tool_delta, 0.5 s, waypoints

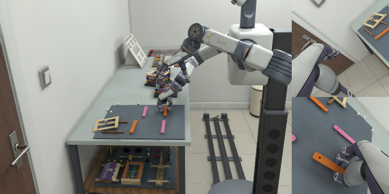R 77 737 1635, 0 100 0, -100 0 8, 15, tips 15 32 125, 24 62 125, 6 62 125, -9 40 63, -21 39 57. L 95 393 1172, 0 100 0, 98 0 -20, 96, tips 15 12 123, 21 -106 124, 4 -106 125, -13 -107 122, -28 -104 102. Base. Camera 761, -2 37 93, 100 6 0

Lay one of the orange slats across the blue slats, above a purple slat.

R465500441500500484485t500504499i500498500m500498499r500500501l501500501 L500500500 B500500500
